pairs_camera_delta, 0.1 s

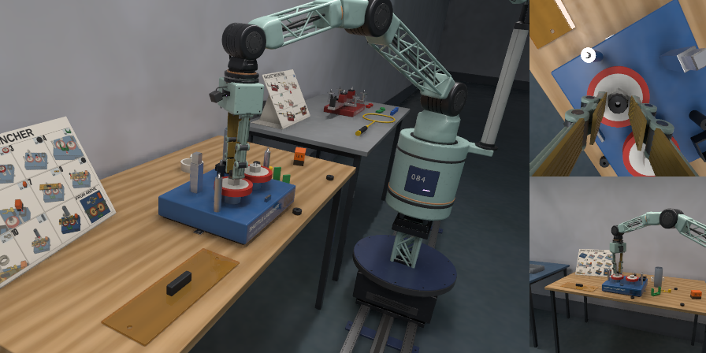R -82 -26 1175, -9 93 36, -45 -36 82, 37. Base. Camera 570, 9 -93 -36

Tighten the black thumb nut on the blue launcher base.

position x=+0 y=+0 z=+0 rotation rx=+0.0 ry=+0.2 rz=+0.1 | base forward=+0 left=+0 turn_left=+0.0
